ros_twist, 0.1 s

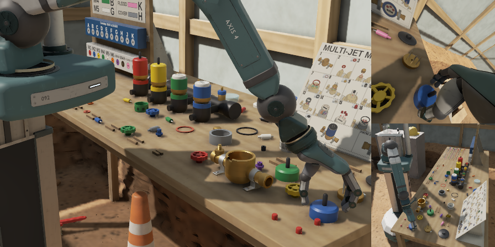R 635 283 34, 0 0 -100, 91 42 0, 64, tips 16 7 124, 24 86 125, 6 86 125. Base. Camera 940 -609 504, -57 76 -32, 80 60 1

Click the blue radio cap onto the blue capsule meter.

twist: {linear: {x: 0.001, y: -0.009, z: -0.037}, angular: {x: 0.00, y: 0.00, z: 0.00}}
gripper: {position: 0.064}
thumb: {thumb_x: 0.000, thumb_y: 0.000, thumb_z: 0.000}
index: {index_x: 0.000, index_y: 0.000, index_z: 0.000}
middle: {middle_x: 0.000, middle_y: 0.000, middle_z: 0.000}
cmd_vel: {linear: {x: 0.000, y: 0.000}, angular: {z: 0.00}}
